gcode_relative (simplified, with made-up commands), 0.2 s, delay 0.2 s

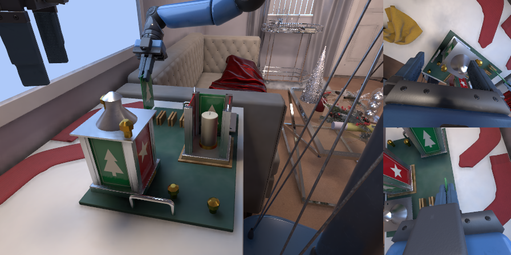R 554 -296 959, 19 68 -71, 96 -27 0, 6. L 630 73 1096, 3 -2 -100, 18 -98 3, 94. Base. Camera 439 402 1179, -5 -86 -51, -100 6 0

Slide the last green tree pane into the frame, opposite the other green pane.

T1 G91 G1 X-9.0 Y20.6 Z23.4 A0.1 B0.1 C-7.2 S0.1
